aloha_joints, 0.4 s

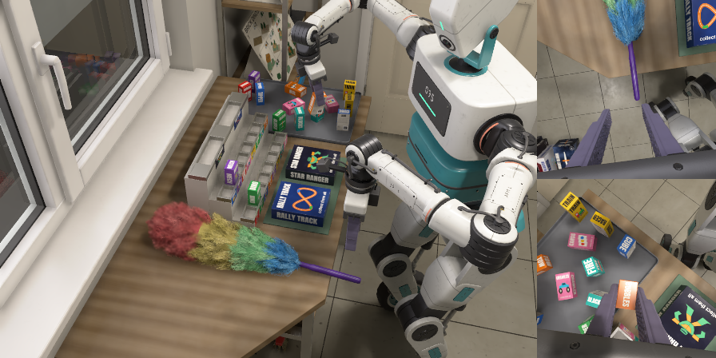R joints 115 77 -115 120 -81 102 37, 308 -387 162, -24 -11 -96, -9 99 -9, 27. L joints 99 54 -89 117 98 -94 37, 397 223 197, 0 0 -100, -45 -89 0, 50. Torso joints 353. Base. Camera 784 1121 1255, -15 -72 -67, -98 21 -1
[1.728, 0.949, -1.560, 2.047, 1.716, -1.648, 0.638, 0.39, 2.011, 1.349, -2.012, 2.087, -1.419, 1.777, 0.639, 0.21, 0.353, 0.000, 0.000, 0.000]

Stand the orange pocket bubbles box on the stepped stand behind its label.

[1.728, 0.948, -1.560, 2.047, 1.716, -1.648, 0.639, 0.39, 1.997, 1.340, -1.941, 1.905, -1.382, 1.681, 1.050, 0.20, 0.353, 0.000, 0.000, 0.000]
